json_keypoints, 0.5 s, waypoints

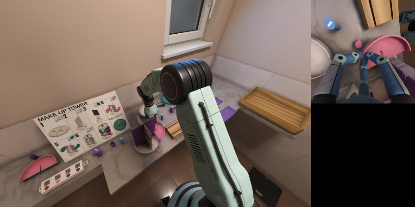R 475 93 86, -20 -17 -96, -85 52 9, 0, tips 0 -11 146, 5 3 146, -2 4 144. Base. Head -14 44. Camera 48 190 685, 70 -17 -70, -24 -97 0
{"arm": {"points": [499.0, 113.4, 201.9, 483.3, 87.8, 85.2, 466.3, 98.2, 87.0], "thumb": [0.0, -10.6, 145.9], "index": [4.8, 2.9, 146.2], "middle": [-2.5, 4.2, 144.1]}, "base": [0.0, 0.0, 0.000], "head": [-0.241, 0.769]}

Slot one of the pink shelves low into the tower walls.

{"arm": {"points": [490.5, 135.5, 202.9, 480.4, 106.6, 85.6, 452.0, 123.9, 88.6], "thumb": [0.0, 6.8, 135.7], "index": [-17.4, -10.2, 128.2], "middle": [14.5, -8.8, 130.0]}, "base": [-0.2, 0.0, 0.000]}
